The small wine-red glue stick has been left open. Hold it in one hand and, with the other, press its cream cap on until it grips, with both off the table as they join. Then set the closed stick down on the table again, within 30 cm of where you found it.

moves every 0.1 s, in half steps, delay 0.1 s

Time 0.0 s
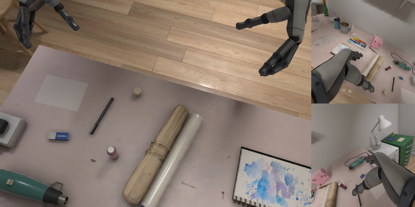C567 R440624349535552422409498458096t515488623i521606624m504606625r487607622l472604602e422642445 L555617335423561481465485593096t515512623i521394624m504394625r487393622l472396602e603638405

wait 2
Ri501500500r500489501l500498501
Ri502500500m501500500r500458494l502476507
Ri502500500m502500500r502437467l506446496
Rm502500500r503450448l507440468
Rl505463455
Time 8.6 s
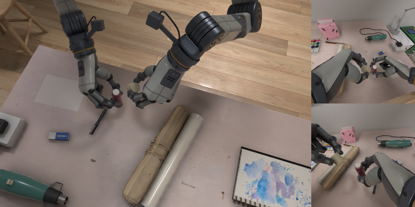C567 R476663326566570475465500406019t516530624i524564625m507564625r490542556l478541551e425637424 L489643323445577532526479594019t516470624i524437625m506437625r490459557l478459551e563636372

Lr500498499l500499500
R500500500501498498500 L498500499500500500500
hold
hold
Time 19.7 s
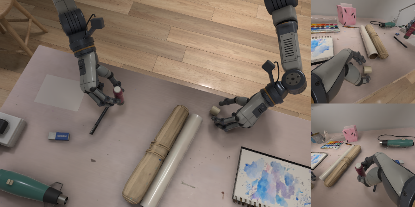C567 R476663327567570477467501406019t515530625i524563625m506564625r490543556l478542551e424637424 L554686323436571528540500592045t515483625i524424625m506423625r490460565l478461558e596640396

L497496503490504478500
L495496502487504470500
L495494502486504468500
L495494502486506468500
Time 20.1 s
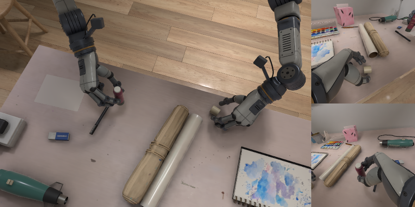C567 R476663327567570477467501406019t515530625i524563625m506563625r490543556l478542551e424637424 L553685323451584523543500590045t515483625i524424625m506423625r490460566l479461559e600638398

L495496502485506469500
L492496503483506469500
L492496503483504469500
L492496503483504469500
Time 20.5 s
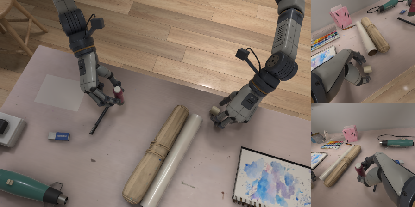C567 R476663327567570477467501406019t515530625i524563625m506564625r490543556l478542551e424637424 L552685324474595514547500588045t515483625i524424625m506423625r490460566l479461559e603635399

L494498504482506471500
L494500504482506471500
L492500503483506469500
L492500503483506469500
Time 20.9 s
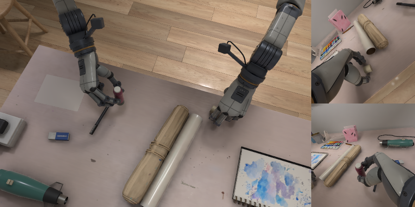C567 R476663327567570477467501406019t515530625i524563625m506563625r490543556l478542551e424637424 L552685324497600502551500586045t515483625i524424625m506423625r490460566l479461559e603635399

L494500504482504471500
L493500506480504470500
L491502505480506470500
L491502505480506470500
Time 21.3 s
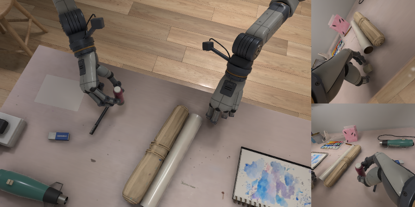C567 R476663327567570477467501406019t515530625i524563625m506563625r490543556l478542551e424637424 L551685325519597488554500584045t515483625i524424625m506423625r490460566l479461559e601637400

L494502504480506470500
L494504504480506470500
L494504504480506472500
L494502504481504474500
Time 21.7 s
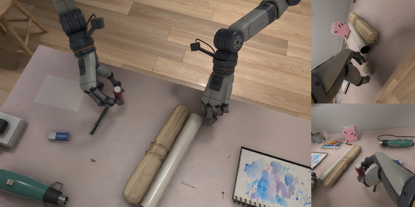C567 R476663327567570477467501406019t515530625i524563625m506564625r490543556l478542551e424637424 L550685325539588473558500582045t515483625i524424625m506423625r490460566l479461559e597641401

L496502505485504480500
L497502503490502487500
hold
hold
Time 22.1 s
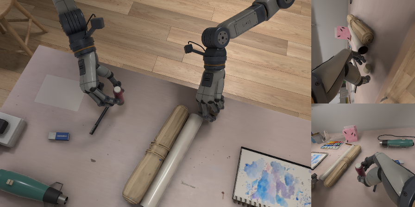C567 R476663327567570477467501406019t515530625i524563625m506563625r490543556l478542551e424637424 L550685325549579463559500580045t515483625i524424625m506423625r490460566l479461559e595644402

hold
L499506502501502498500
L496510505
L495510507
